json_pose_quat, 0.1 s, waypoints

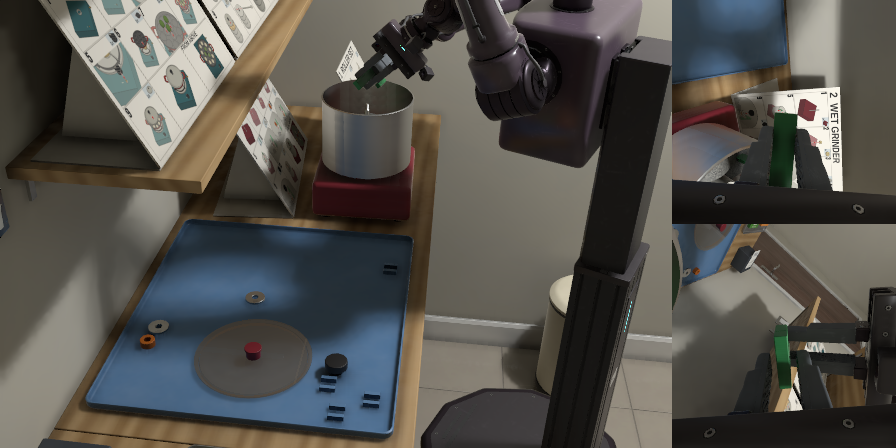R 431 77 372, -8 99 -9, -72 0 70, 22. L 421 125 377, 66 31 -69, 69 12 71, 19. Base. Camera -370 1515 1008, 45 -72 -52, -85 -53 1
{"right": {"position": [0.431, 0.077, 0.372], "rotation": [0.238, -0.312, 0.668, 0.633], "gripper": 0.022}, "left": {"position": [0.421, 0.125, 0.377], "rotation": [0.178, 0.561, 0.727, 0.354], "gripper": 0.019}, "base": [0.000, 0.000, 0.000]}

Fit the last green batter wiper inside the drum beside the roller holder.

{"right": {"position": [0.430, 0.076, 0.372], "rotation": [0.234, -0.313, 0.666, 0.635], "gripper": 0.000}, "left": {"rotation": [0.172, 0.563, 0.729, 0.350], "gripper": 0.000}}
